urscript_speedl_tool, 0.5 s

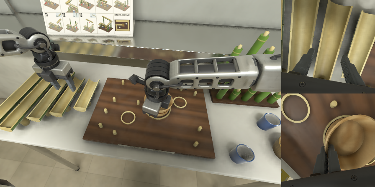R 52 444 270, 5 99 11, 39 -12 91, 4. L -310 427 373, 0 100 0, 99 0 -14, 58. Base. Head 8 52. Camera 513, 0 78 62, 100 0 0

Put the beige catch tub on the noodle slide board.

speedl(in_tool([-0.003, -0.002, 0.022, -0.01, -0.02, 0.00]), a=5) # right
rq_move(254) # right
speedl(in_tool([0.000, 0.000, 0.000, 0.00, 0.00, 0.00]), a=5) # left
rq_move(121) # left
set_base([0.000, 0.000, 0.000])
set_head([0.00, 0.00])
